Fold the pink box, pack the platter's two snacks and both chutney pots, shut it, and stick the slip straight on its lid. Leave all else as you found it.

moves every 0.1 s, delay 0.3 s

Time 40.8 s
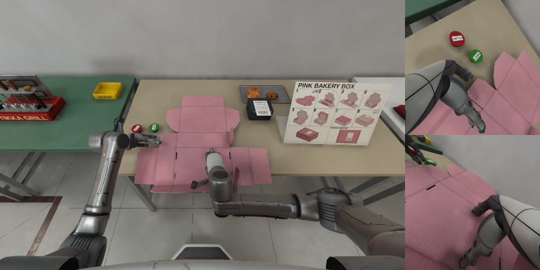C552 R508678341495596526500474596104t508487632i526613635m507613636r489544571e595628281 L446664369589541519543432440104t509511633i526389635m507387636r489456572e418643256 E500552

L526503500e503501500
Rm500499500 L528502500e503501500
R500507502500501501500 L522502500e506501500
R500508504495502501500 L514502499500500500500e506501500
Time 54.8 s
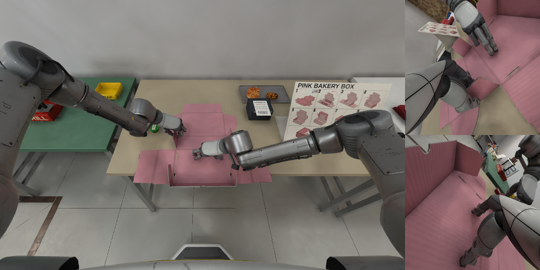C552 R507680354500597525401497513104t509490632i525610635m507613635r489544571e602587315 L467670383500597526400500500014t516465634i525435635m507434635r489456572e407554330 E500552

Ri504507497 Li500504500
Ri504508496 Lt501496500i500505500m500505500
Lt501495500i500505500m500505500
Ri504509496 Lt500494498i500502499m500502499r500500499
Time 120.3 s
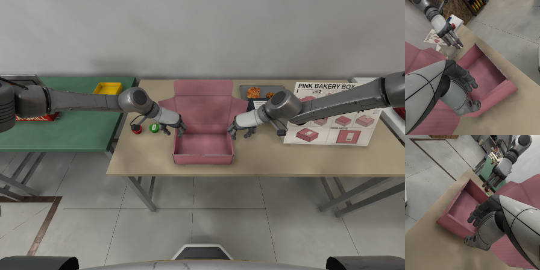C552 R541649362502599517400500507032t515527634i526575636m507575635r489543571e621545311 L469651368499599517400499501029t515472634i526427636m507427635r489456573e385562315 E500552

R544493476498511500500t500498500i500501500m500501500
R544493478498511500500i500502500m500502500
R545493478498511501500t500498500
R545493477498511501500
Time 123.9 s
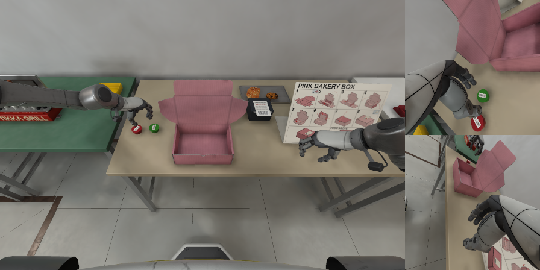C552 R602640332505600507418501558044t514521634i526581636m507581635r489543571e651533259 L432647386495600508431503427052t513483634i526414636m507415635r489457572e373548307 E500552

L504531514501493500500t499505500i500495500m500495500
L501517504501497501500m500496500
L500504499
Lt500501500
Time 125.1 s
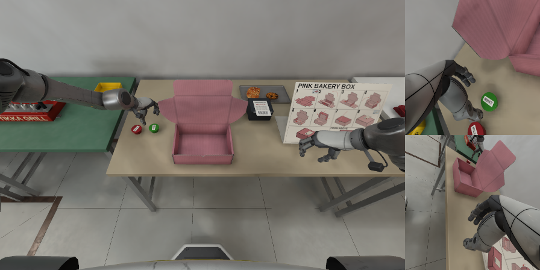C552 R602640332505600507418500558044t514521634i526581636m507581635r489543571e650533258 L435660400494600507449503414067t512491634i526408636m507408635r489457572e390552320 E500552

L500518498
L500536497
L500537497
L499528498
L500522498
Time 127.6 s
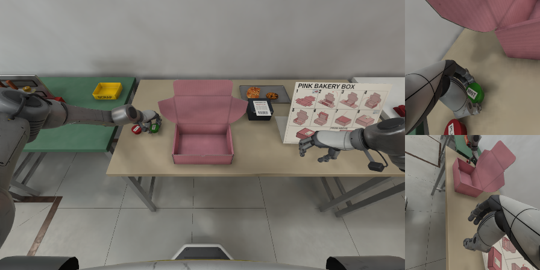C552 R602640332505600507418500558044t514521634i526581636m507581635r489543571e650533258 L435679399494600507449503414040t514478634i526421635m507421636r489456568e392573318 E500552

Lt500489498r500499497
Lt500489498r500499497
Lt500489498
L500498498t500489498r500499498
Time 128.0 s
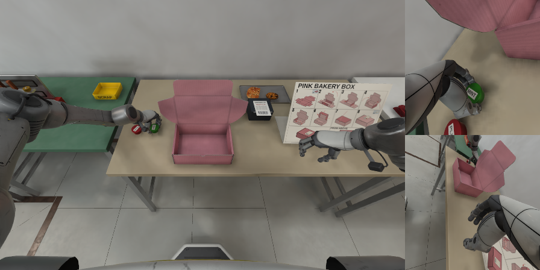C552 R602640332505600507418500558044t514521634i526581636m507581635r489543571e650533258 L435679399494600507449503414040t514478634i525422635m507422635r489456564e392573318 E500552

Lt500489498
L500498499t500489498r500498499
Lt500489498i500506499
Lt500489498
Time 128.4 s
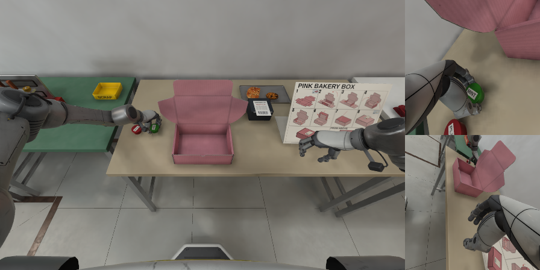C552 R602640332505600507418500558044t514521634i526581636m507581635r489543571e650533258 L435679399494600507449503414040t514478634i525422635m507422635r489455561e392573318 E500552

Lt500489498
L499496499t500489498
L499490499t500489498
L499482499t500489498
L499473499t500489498
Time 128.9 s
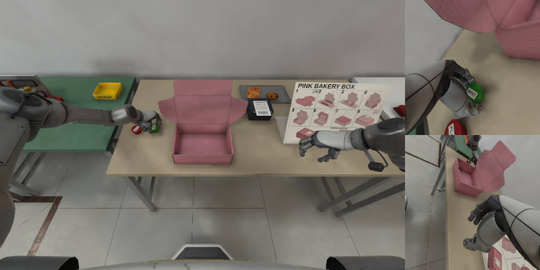C552 R602640332505600507418500558044t514521634i526581636m507581635r489543571e650533258 L436679399494600507449503414040t514478634i526422635m507422635r489453560e392573318 E500552

L499464495500501499500t500489498
L497456489500504500500t500489498
L493457478500508500500t500489498
L490464465499512500500t500489498
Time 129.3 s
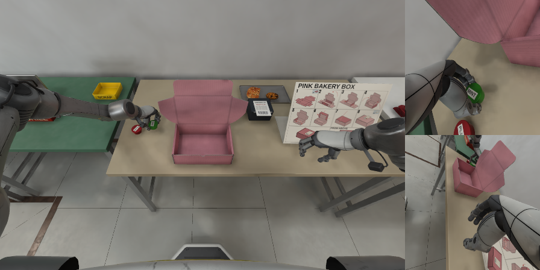C552 R602640332505600507418500558044t514521634i526581636m507581635r489543571e650533258 L435670399494600507449503414040t514478634i526422635m507422635r489453560e391565319 E500552

L491471458499516500500t500489498e461493468
L498475458499518499500t500489498e464501467
L509481463499518500500t500489498e477503476
L525487469499519500500t500489498e490507489
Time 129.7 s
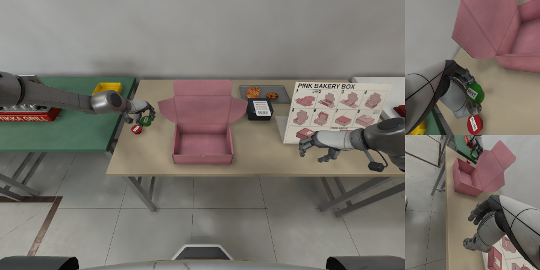C552 R602640332505600507418500558044t514521634i526581636m507581635r489543571e650533258 L432654388495600508438503421040t514478634i526422635m507422635r489453560e381549314 E500552

L537494475499518500500t500489498e502509502
L546498481499518499500t500489498e512508512
L550501484499517499500t500489498e519512519
L551502485500516500500t500489498e523512521
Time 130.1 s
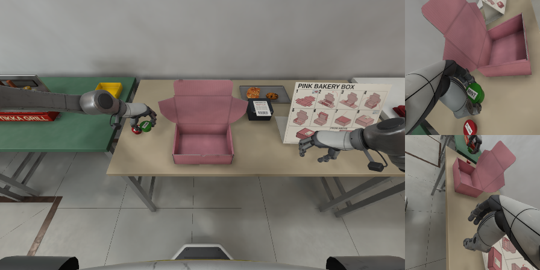C552 R602640332505600507418501558044t514521634i526581636m507581635r489543571e651533259 L439647374497600509419503441040t514478634i526422635m507422635r489453560e371548305 E500552

L551502485500516500500t500489498
L551501486500516500500t500489498
L550502486500516499500t500489498
L550501486500516499500t500489498
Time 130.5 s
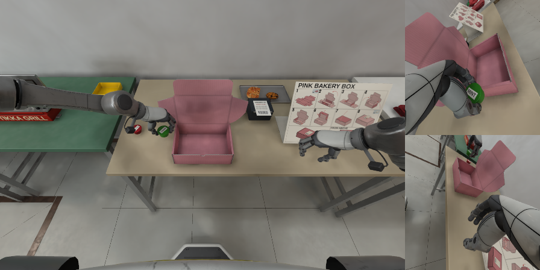C552 R602640332505600507418500558044t514521634i526581636m507581635r489543571e650533258 L461647367499600509407503463040t514478634i526422635m507422635r489453560e377551311 E500552

L549502486500516500500t500489498
L550501486500516500500t500489498
L538501489500512499500t500489498
L518499494500506499500t500489498
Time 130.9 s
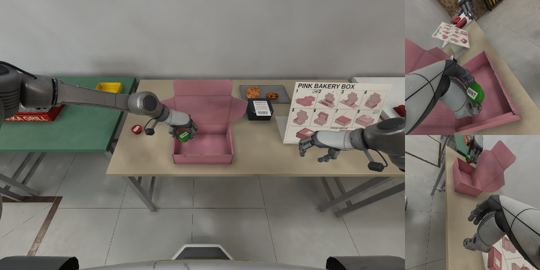C552 R602640332505600507418500558044t514521634i526581636m507581635r489543571e650533259 L483648361501600509401503486040t514478634i526422635m507422635r489453560e389555320 E500552

Lt500489498
L497499498t500489498
Lt500489498
Lt500489499
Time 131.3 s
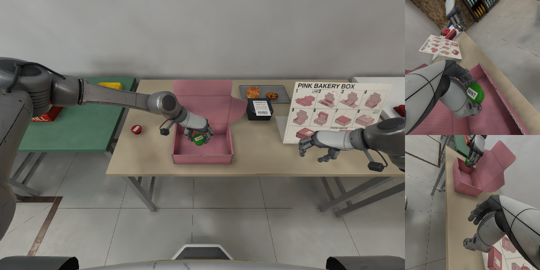C552 R601640332505600507418500558044t514521634i526581636m507581635r489543571e650533258 L496649358503600509400503501040t514478634i526422635m507422635r489453560e400559325 E500552

Lt500489499
Lt500489498
L499500499t500489498
Lt500489498
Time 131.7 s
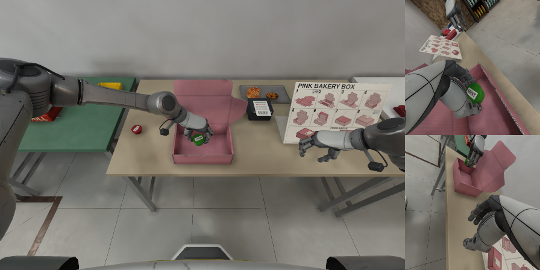C552 R602640332505600507418500558044t514521634i526581636m507581635r489543571e650533259 L496649358503600509400503501040t514478634i526422635m507422635r489453560e400560325 E500552

L499499499t500489498
Lt500489498
L499502499t500489498
L499520498t500489498
L499539498t500489498
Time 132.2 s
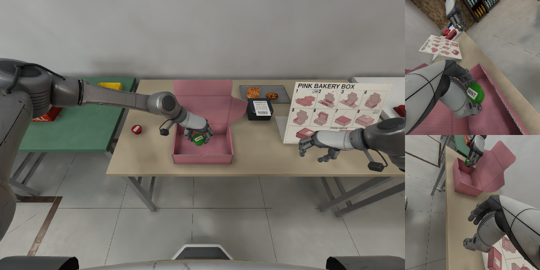C552 R601640332505600507418500558044t514521634i526581636m507581635r489543571e650533259 L496649358503600509400503501040t514478634i526422635m507422635r489453560e400560325 E500552

L498549499t500489498
L499547499501500500500t500489498
L499536498t500489498
L499523498t500489498
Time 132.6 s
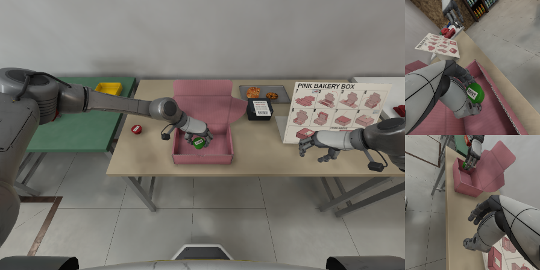C552 R601640332505600507418500558044t514521634i526581636m507581635r489543571e650533259 L496658358503600508400503501040t514478634i526422635m507422635r489453560e401567325 E500552

L500515499t500489498
L499512500t500492499i499504499m499505499
L499507500t500497500i500502500m500502500
Lt500501500i500499500m500499500
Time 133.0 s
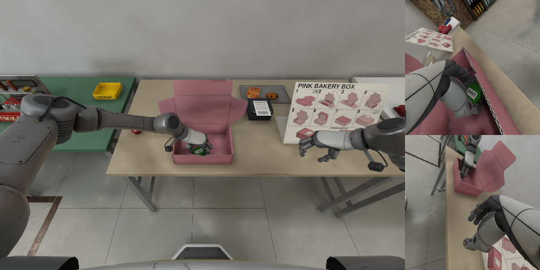C552 R601640332505600507418500558044t514521634i526581636m507581635r489543571e650533258 L496674357503600509400503501040t514478634i526422635m507422635r489453560e404581322 E500552

hold
Li500499500m500499500
Lt500501500i500499500m500499500
Lt500502500i500497500m500497500
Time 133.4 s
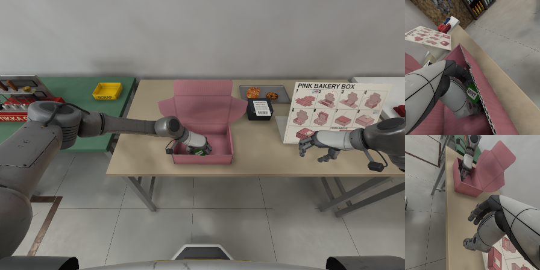C552 R601640332505600507418500558044t514521634i526581636m507581635r489543571e650533258 L496678358503600509400503501042t514480634i526421636m507421636r489453560e405584321 E500552

Lt499507500i500492500m500492500r500501503
Lt499509500i499490500m500490500r500503506
Lt499506500m500493500r500503507
Lr500502507
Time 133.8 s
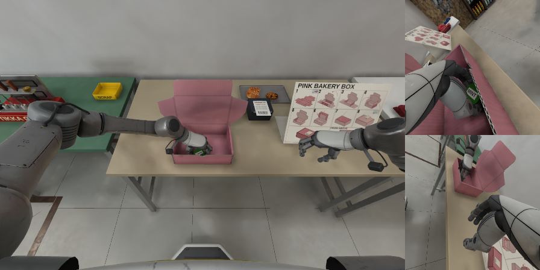C552 R601640332505600507418500558044t514521634i526581636m507581635r489543571e650533259 L496678358503600509400503501047t513482634i526419636m507418636r489453560e405584321 E500552

hold
Lr500500503
Lr500500502
hold
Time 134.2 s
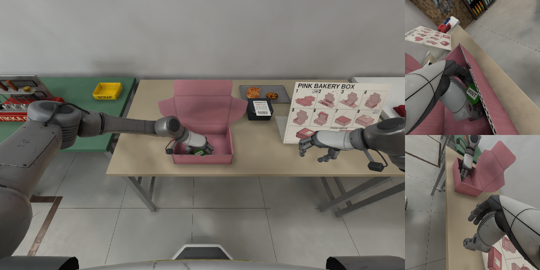C552 R601640332505600507418500558044t514521634i526581636m507581635r489543571e650533259 L496678358503600509400503501063t512489634i525410636m507410636r489456569e405584321 E500552

hold
L499476498
L499453498
L499443499
L497446499
L484456503499495500500
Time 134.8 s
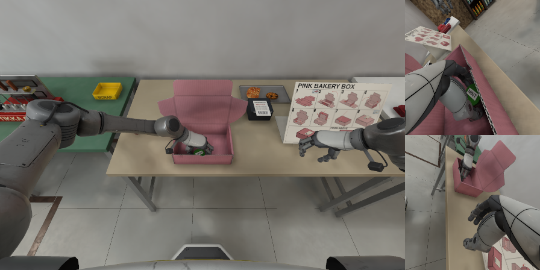C552 R601640332505600507418500558044t514521634i526581636m507581635r489543571e650533258 L496675357503600509400503501063t512489634i525410636m507410636r489457571e404581322 E500552

L468470507499490500500
L455483510499486500500
L448492511500484500500
L446496512500483500500
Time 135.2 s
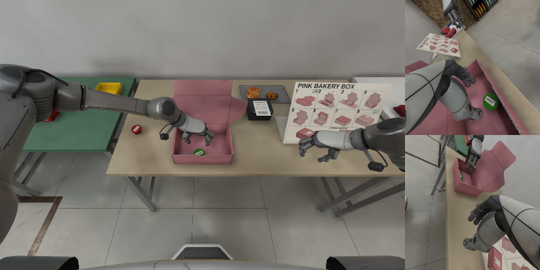C552 R601640332505600507418500558044t514521634i526581636m507581635r489543571e650533259 L493653358503600510400503498063t512489634i525410636m507410636r489457571e398561324 E500552

L447497512500483500500
R500499499 L447497513500483500500
L447497512500483500500t500501500i500499500m500499500e474498478
L446497512500483500500e476496478
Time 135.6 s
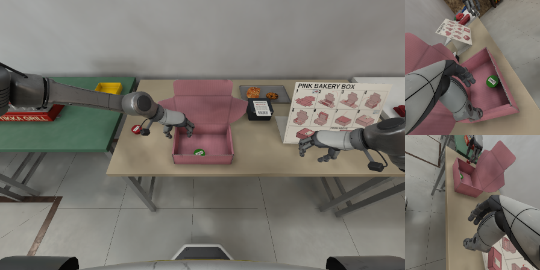C552 R602640332505600507418500557044t514521634i526581636m507581635r489543571e650533259 L472648364501600510403503475063t512489634i525410636m507410636r489457571e385553317 E500552

L446497513500483500500e481493482
L448498516500483500500e485495485
L450499520500483500500t500501500i500499500m500499500e488499489
L454501527500482501500e496503496
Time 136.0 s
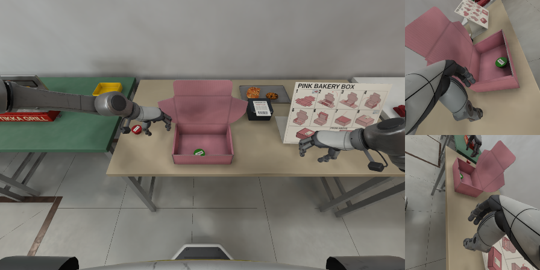C552 R602640332505600507418500558044t514521634i526581636m507581635r489543571e650533259 L449647370499600509413503451064t512489634i525409636m507409636r489457571e373550308 E500552

L458503533500482501500e503504503
L463506538501482501500e509508510
L468510539501484501500e513515514
L478524531501488500500e515527514
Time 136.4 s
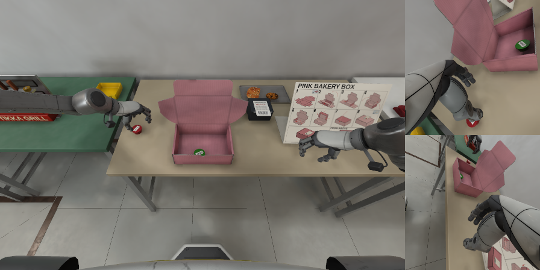C552 R602640332505600507418500558044t514521634i526581636m507581635r489543571e650533259 L428647379497600508429503430065t512490634i525408636m507408636r489457571e368549302 E500552

L487534520501492500500e515536512
L494526508m500499500
L499509501501499501500
L501500499
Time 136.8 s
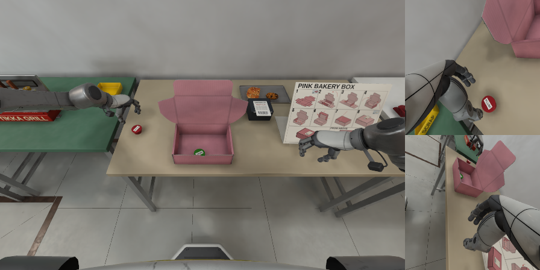C552 R602640332505600507418500558044t514521634i526581636m507581635r489543571e650533259 L414653395495600506447503415066t512490634i525408636m507408636r489457571e372555306 E500552

hold
L501502499
L501518499
L501534499
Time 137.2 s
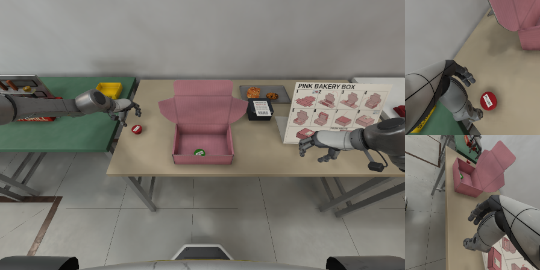C552 R602640332505600507418501558044t514521634i526581636m507581635r489543571e651533258 L413660397494600507450503414066t512490634i525408636m507407636r489457571e374561307 E500552

L500536499
L500529499
L500522498
L500518498
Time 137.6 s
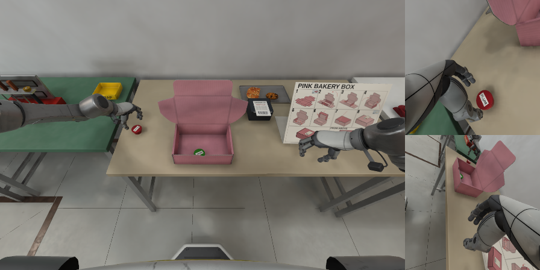C552 R602640332505600507418500558044t514521634i526581636m507581635r489543571e650533259 L413667397494600506450503414066t512490634i525408636m507407636r489457571e376569307 E500552

L500510499
hold
L500499499
Lt500498500i500501500m500502500
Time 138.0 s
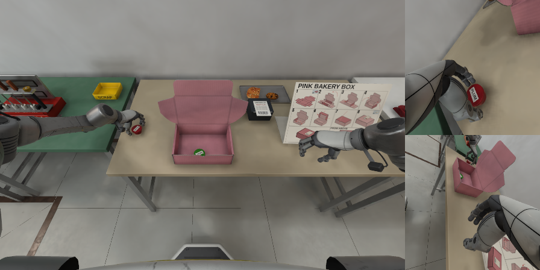C552 R602640332505600507418500558044t514521634i526581636m507581635r489543571e650533258 L413677397494600506449503414066t512490634i525408636m507407636r489457571e379580306 E500552

Lt501495500i500504500m500506500
L500499499t501491500i500508500m500509500
Lt502489500i500510500m500510500
Lt502489501i500511500m500511500
Lt502490501i500511500m500511500
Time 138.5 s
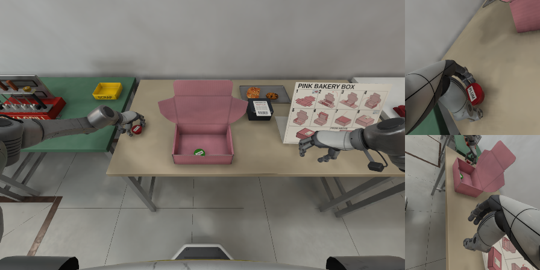C552 R602640332505600507418500558044t514521634i526581636m507581635r489543571e650533259 L413679397494600507450503414065t512490634i525408636m507408636r489457571e379581305 E500552

Lt500502500i500505500m500501500
Lt500497498i500501499m499501498r500500499
Lt501491498i499501499m499502498r500500497
Lt501487498i499502499m499504499
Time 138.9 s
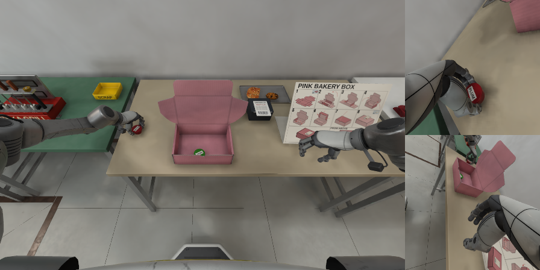C552 R602640332505600507418500558044t514521634i526581636m507581635r489543571e650533259 L413679397494600507450503414043t514479635i526420636m507420636r489457571e379581305 E500552

Lt501489498i499504499r500500497
Lt500490498i500507499m500507498r500500497
Lt500490498r500500497
Lt500491498r500500497
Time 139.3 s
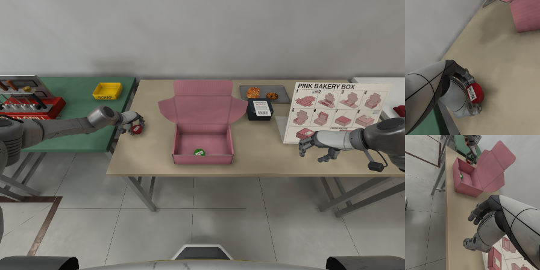C552 R602640332505600507418500558044t514521634i526581636m507581635r489543571e650533259 L413679397494600507450503414042t514478634i525420635m506420635r489456569e379581305 E500552

Lt500490499m500506499r500499497
Lt500489498r500499497
Lt500489498r500499497
L500498499t500489498
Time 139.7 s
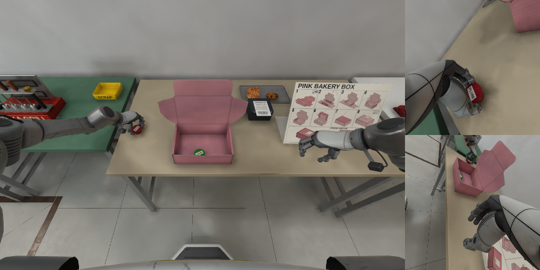C552 R602640332505600507418500558044t514521634i526581636m507581635r489543571e650533259 L413679397494600507450503414040t514478633i526421635m507421635r489456565e379581305 E500552

L500493499t500489498r500499498
L500487499t500490498
L499478499t500490498r500498499
L500471498t500490498
